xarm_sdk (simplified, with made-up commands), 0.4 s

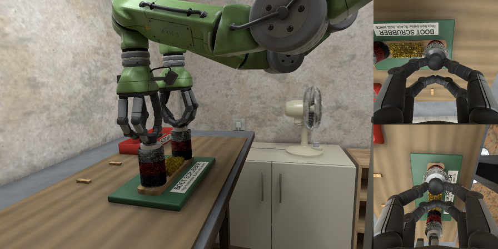R 417 -37 146, 0 0 -100, -100 -6 0, 21, tips 19 -18 145, 18 19 146, -18 5 141, -18 -4 141. L 436 126 146, 0 0 -100, 4 100 0, 21, tips 18 18 146, 18 -19 145, -18 -5 141, -18 4 141. Base. Camera 151 604 267, 34 -92 -18, -94 -34 -6
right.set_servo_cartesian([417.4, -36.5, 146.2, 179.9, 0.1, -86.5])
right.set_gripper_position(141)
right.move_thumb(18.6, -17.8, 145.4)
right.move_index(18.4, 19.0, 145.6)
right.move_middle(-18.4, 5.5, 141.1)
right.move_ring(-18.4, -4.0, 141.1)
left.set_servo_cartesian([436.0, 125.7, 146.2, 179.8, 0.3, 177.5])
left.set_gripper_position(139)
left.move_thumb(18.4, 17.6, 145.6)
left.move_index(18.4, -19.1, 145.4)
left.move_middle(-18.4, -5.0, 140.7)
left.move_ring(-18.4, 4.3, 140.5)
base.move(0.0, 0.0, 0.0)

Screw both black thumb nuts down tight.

right.set_servo_cartesian([431.5, -42.2, 147.6, 180.1, 0.1, -140.7])
right.set_gripper_position(38)
right.move_thumb(18.9, 12.1, 130.4)
right.move_index(18.4, -23.0, 121.6)
right.move_middle(-18.4, -21.6, 124.2)
right.move_ring(-18.4, 22.9, 123.2)
left.set_servo_cartesian([427.8, 111.5, 147.4, 179.8, 0.1, 123.6])
left.set_gripper_position(39)
left.move_thumb(18.4, -12.3, 129.6)
left.move_index(18.4, 21.9, 121.4)
left.move_middle(-18.4, 21.0, 123.7)
left.move_ring(-18.4, -21.5, 123.8)
base.move(0.1, 0.0, 0.0)
